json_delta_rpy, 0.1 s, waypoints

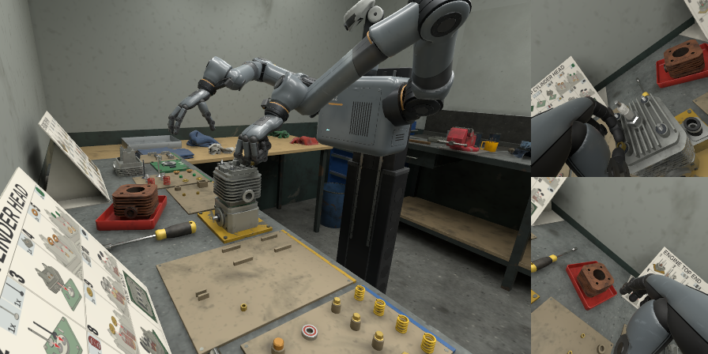R 526 -329 232, -2 0 -100, 99 -10 -2, 96, tips 17 -21 118, 30 113 120, 6 114 121, -19 114 117. L 519 -8 179, -1 0 -100, -100 -3 1, 0, tips 17 -35 107, 25 -57 110, 6 -45 64, -14 -42 56. Base. Camera 977 584 379, -62 -73 -29, -77 64 4

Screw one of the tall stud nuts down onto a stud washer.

{"right": {"position": {"x": 0.4, "y": -0.6, "z": -0.4}, "rotation": {"roll": -0.1, "pitch": 0.1, "yaw": -0.1}, "thumb": {"thumb_x": -0.1, "thumb_y": 0.2, "thumb_z": 0.1}, "index": {"index_x": 0.1, "index_y": -0.1, "index_z": 0.0}, "middle": {"middle_x": 0.0, "middle_y": 0.2, "middle_z": 0.2}, "ring": {"ring_x": 0.3, "ring_y": 0.2, "ring_z": -0.1}}, "left": {"position": {"x": -1.7, "y": 0.9, "z": -1.3}, "rotation": {"roll": 0.0, "pitch": -0.1, "yaw": 28.3}, "grip": 0.02, "thumb": {"thumb_x": 0.0, "thumb_y": 2.6, "thumb_z": 0.0}, "index": {"index_x": 0.0, "index_y": -1.8, "index_z": 0.0}, "middle": {"middle_x": 0.0, "middle_y": 0.0, "middle_z": -0.1}, "ring": {"ring_x": 0.1, "ring_y": 0.0, "ring_z": -0.1}}, "base": {"forward": 0.1, "left": 0.0, "turn_left": 0.0}}
